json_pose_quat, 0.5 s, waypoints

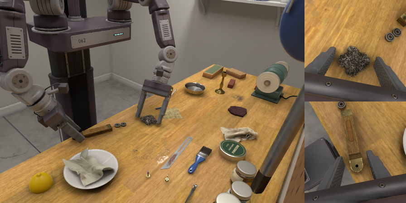R 399 -327 921, 18 50 -85, 94 -34 0, 48. L 507 -78 919, 13 -54 -83, -97 -24 0, 82. Camera 949 -641 1395, -53 69 -49, 77 63 6
{"right": {"position": [0.399, -0.327, 0.921], "rotation": [0.156, -0.788, -0.551, -0.226], "gripper": 0.048}, "left": {"position": [0.507, -0.078, 0.919], "rotation": [0.179, 0.753, -0.591, 0.227], "gripper": 0.082}}

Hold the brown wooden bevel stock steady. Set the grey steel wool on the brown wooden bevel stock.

{"right": {"position": [0.400, -0.327, 0.919], "rotation": [0.155, -0.788, -0.551, -0.226], "gripper": 0.019}, "left": {"position": [0.507, -0.078, 0.917], "rotation": [0.182, 0.752, -0.590, 0.233], "gripper": 0.042}}
